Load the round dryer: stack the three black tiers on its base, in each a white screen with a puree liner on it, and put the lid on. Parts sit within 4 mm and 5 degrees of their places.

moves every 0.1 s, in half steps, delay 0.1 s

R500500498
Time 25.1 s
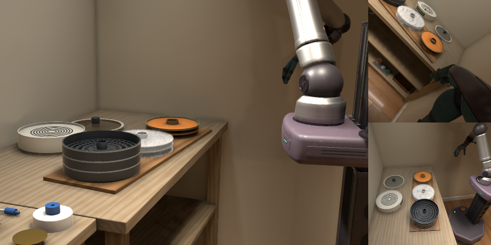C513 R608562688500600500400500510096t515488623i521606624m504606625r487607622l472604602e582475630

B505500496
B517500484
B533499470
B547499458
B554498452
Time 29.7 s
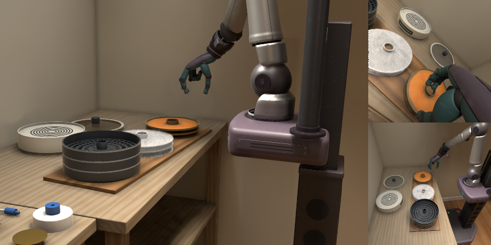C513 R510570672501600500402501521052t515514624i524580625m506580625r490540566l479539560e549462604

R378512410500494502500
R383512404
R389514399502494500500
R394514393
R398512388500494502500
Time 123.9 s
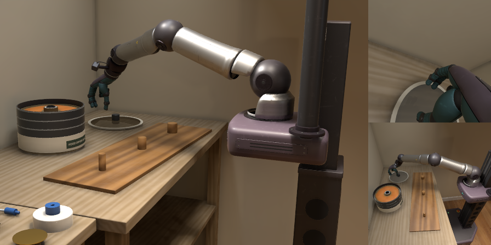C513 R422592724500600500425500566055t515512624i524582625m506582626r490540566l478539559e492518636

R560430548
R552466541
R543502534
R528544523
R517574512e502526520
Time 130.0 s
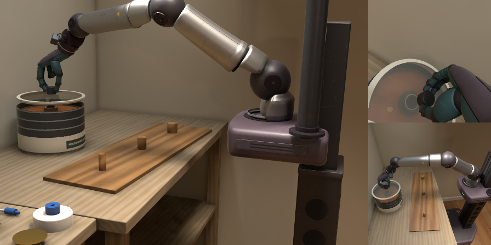C513 R390568652501600501406500535023t515525624i524564625m506564625r490543556l478542551e489501596

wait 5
R504498502
hold
hold
R506504503
R506512503
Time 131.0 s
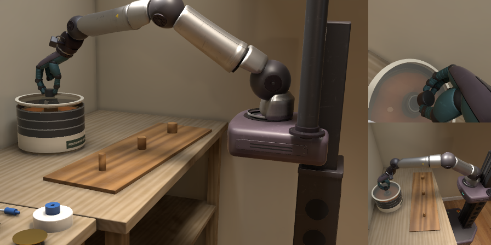C513 R390569652500600501406500535023t515525624i524564625m506564625r490543556l478542551e489501596

R506518503
R504522500
R502518500
R502514500
hold
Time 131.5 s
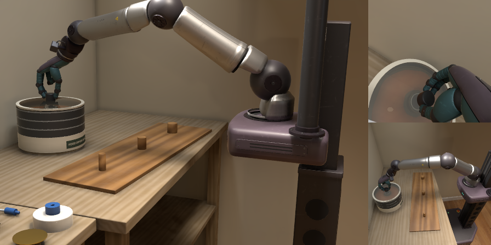C513 R390573652500600501406500535023t515525624i524564625m506564625r490543556l478542551e488502596

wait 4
Rt500511498i499495499m500493498
R504496500t501500500i500499500m500499500
R504490500t500498500i500502500m500502500
R504482500t500496500i500504500m500504500
R502468500t500491499i500512499m500512499r500499502l500499501
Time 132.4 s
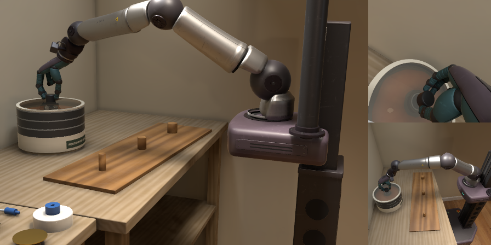C513 R390573652500600501406500535029t515522625i524566626m506566626r490543556l478542551e488502596

R504456500t500480499i500523499m500523499r501497503l501497503
R508444499t500483500i500521500m500522500r500499505l500499504
R516434496m500513500r500499503l501499503
R541426488r500500502l500501504e538448485
R567426476r500500502l501499504
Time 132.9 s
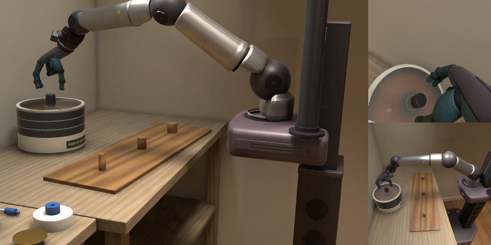C513 R392562651500600501406500535073t515503624i524590625m506590625r490541561l478540556e491497594

R589434468r500500502l501499504e569420454
R602448463r500500502e572426443
R598464467r500500502l500500501e569436448
R587478470r500500502e564448460
R568486478r500500502e551460475
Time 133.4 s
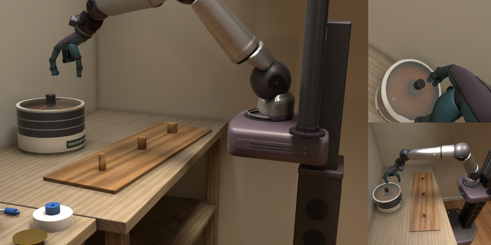C513 R408552645500600501406500535073t515502624i524590625m506591625r490541564l479539559e503485586

R550492485e536474483
R531496491e521484492
Re508494497
hold
hold
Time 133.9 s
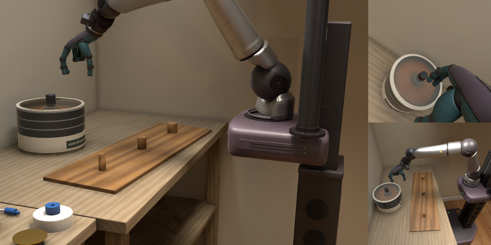C513 R416551642500600501406500535073t515502624i524590625m506591625r490541565l478539559e510479582

hold
hold
hold
hold
hold
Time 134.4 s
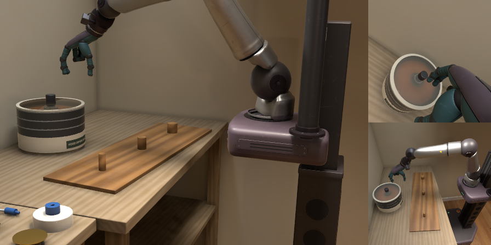C513 R416551642500600501406500535073t515502624i524590625m506591625r490541565l478539559e510479582

hold
hold
hold
hold
hold
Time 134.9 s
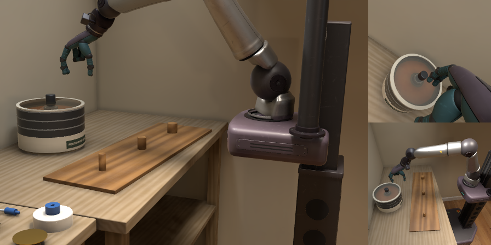C513 R416551642500600501406500535073t515502624i524590625m506591625r490541565l478539559e510479582

done
